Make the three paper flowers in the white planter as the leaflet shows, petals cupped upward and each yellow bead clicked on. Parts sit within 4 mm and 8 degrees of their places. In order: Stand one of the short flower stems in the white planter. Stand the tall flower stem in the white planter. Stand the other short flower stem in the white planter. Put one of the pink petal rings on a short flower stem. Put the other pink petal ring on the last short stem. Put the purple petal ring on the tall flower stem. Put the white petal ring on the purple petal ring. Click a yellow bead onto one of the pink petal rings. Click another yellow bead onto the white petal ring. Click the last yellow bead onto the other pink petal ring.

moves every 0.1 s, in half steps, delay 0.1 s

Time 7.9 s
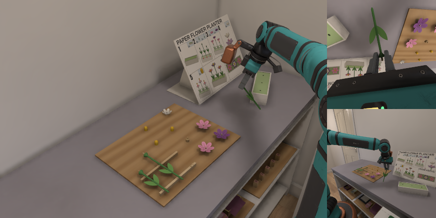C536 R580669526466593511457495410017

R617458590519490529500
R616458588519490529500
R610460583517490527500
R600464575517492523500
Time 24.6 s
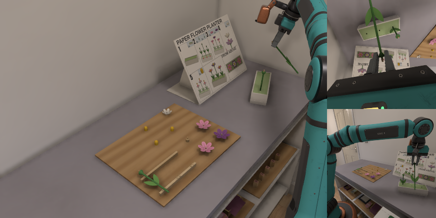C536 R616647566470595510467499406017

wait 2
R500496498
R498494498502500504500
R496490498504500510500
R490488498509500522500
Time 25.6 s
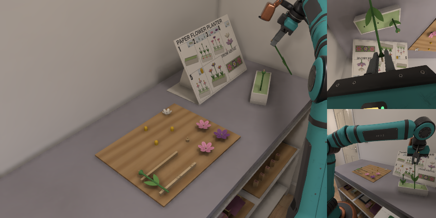C536 R614645567452586517467500406017

R480494503518500549500
R484500503518500549500
R488508501518500549500
R492510500518500547500
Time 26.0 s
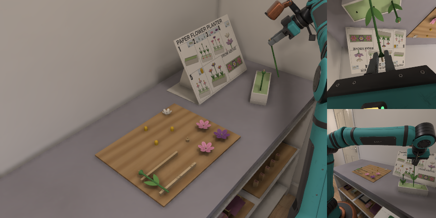C536 R611646568432569524467500406017

R494512500516502543500
R494510500514502537500
R496508498511500529500
R496504498509500522500
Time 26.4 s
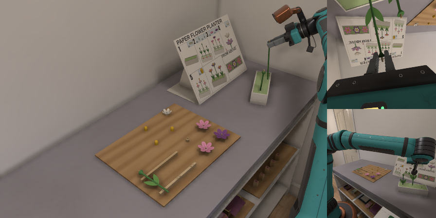C536 R610648568419551529467500406017

R498500498505500514500
R498500498502500508500
hold
hold
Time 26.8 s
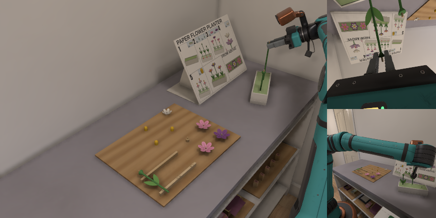C536 R610648568416545530467500406017

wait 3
R498496496
R496496494
hold
hold
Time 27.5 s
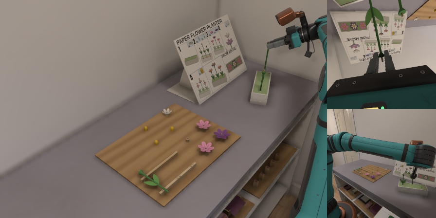C536 R610648568416545530467500406017

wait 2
R500500498
R500504498502500502500
R500508498
R500510498
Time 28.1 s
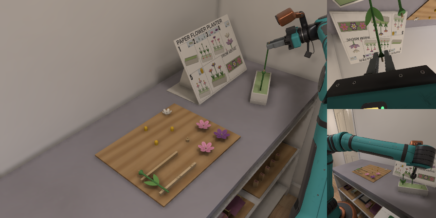C536 R609649568416545530467500406017

R500512498
R500512498
R500512498
R500512498
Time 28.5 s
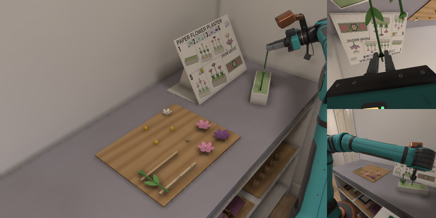C536 R610651568415544530467500406017

R498512498
R498512498
R498512496
R500512496
